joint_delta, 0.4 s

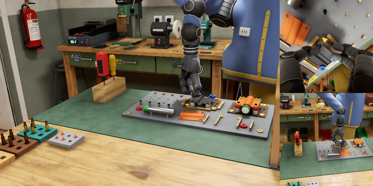R joints 129 16 -128 125 -49 17 -50, 590 -19 58, 0 0 -100, -45 -89 0, 32, tips 0 -28 159, 15 27 160, -15 26 160. Torso joints 634. Camera 1516 794 515, -59 -74 -34, -77 64 -6

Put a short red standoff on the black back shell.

R472554487425451516081501t500500500i500500500m500500500
